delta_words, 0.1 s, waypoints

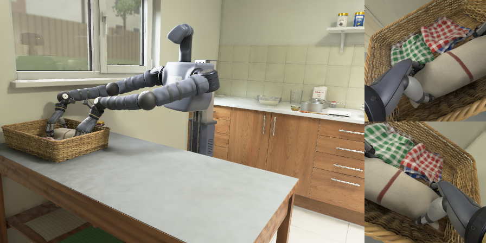R -691 430 1550, 24 97 5, -51 17 -84, 82, tips 12 -2 125, 20 98 126, 4 93 125, -12 91 122, -27 94 107. L -521 429 1448, -13 95 28, 52 -18 84, 69, tips 12 -5 125, 20 -91 126, 4 -87 126, -12 -83 122, -28 -86 109. Base. Camera 463, 1 21 98, 100 -4 0

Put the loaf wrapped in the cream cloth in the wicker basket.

R right 1 down 3 tipaway 1 tipright 1 open 14t503490498i501507499m500515499r500518499l499509495 L right 3 near 5 tipaway 0 open 22t503510500i501491499m499485499r499480498l500488496
